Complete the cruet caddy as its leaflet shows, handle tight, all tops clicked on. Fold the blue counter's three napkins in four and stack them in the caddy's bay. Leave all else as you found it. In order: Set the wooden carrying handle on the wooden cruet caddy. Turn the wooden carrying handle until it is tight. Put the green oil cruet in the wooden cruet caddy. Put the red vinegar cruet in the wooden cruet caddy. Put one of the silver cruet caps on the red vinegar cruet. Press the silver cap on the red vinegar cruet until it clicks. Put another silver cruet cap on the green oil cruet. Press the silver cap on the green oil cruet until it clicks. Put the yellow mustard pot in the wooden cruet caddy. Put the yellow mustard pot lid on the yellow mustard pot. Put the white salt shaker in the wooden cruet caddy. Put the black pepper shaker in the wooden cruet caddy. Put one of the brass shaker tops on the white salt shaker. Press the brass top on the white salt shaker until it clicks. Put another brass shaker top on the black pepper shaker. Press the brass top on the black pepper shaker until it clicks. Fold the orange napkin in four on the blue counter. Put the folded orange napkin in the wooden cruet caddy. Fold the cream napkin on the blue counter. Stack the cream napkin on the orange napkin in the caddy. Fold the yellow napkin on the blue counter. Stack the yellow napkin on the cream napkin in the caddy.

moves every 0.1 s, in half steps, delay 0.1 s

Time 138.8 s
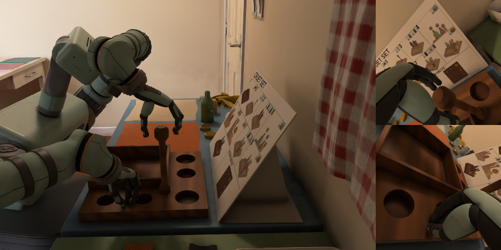C521 R459609406500600500556500583005t513532603i518548604m504550604e399563331 L480571420500600500403500476057t513495604i518426605m503426605e458531490

hold
Lt500497500i500504500m500503500
Lt500495500i500506500m500505500
Lt500495500i500506500m500505500
Lt500495500i500506500m500505500
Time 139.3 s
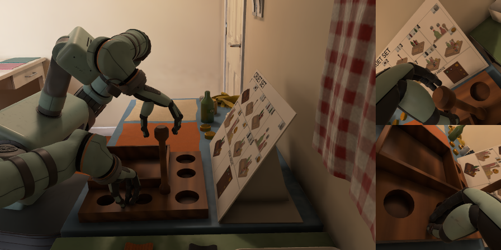C521 R459609406500600500556500583005t513532603i518548604m504550604e399563331 L480571420500600500403500476050t513493604i518431605m503430605e458531490

Lt500495500i500505500m500505500
Li500505500m500505500
Lt500496500i500505500m500505500
Lt500496500i500504500m500505500
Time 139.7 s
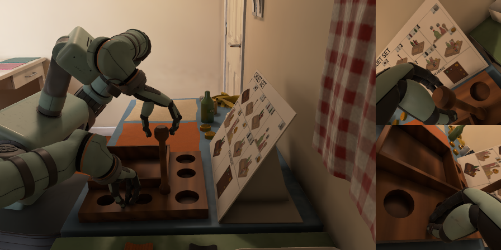C521 R459609406500600500556500583005t513532603i518548604m504550604e399563331 L480571420500600500403500476039t513488604i518437605m503435605e458531490

Lt500496500i500504500m500505500
Lt500496500i500499500m500505500
Lt500496500m500505500
Lt500496500m500501500
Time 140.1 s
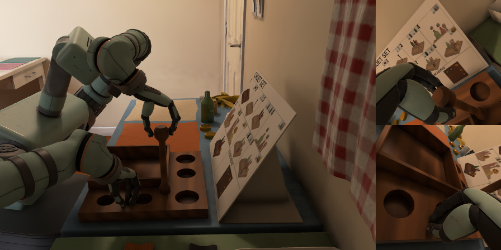C521 R459609406500600500556500583005t513532603i518548604m504550604e399563331 L480571420500600500403500476031t513483605i518438605m503441605e458531490

Lt500495500
Lt500496499i500503500m500502499
Lt501489497i500508498m500506498
Lt501486496i500510498m500508498
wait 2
L499496501500510500500t501486497i499509499e517516505
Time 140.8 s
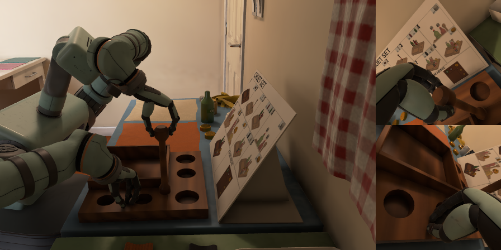C521 R459609406500600500556500583005t513532603i518548604m504550604e399563331 L480571420500600500403500476027t513480604i518439605m503442605e458531490

L500496500500522500500
L501498501500532500500
L499498501500538500500t500484496i500511498m501507498
L500498500501536501500t498482495i500512497
